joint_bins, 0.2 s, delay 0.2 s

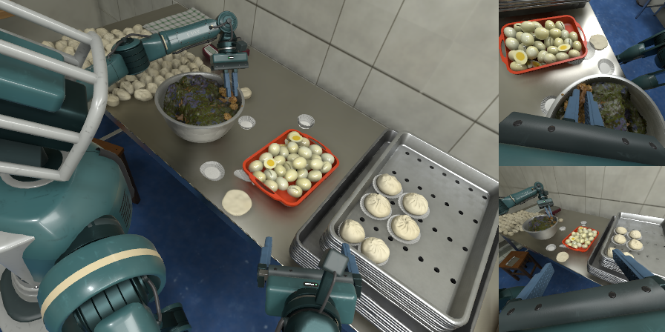R joints 5 68 56 122 -63 90 -18, 330 -348 1183, 65 61 -45, 74 -66 17, 110. L joints 89 31 -72 41 -66 105 -90, 581 233 998, -18 -58 -79, -96 29 1, 11. Torso joints 333. Base. Camera 74 -454 1651, 44 47 -76, 82 -57 12

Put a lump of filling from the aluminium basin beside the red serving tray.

128 128 128 128 128 128 128 255 127 136 132 161 132 117 156 23 128 128 128 128
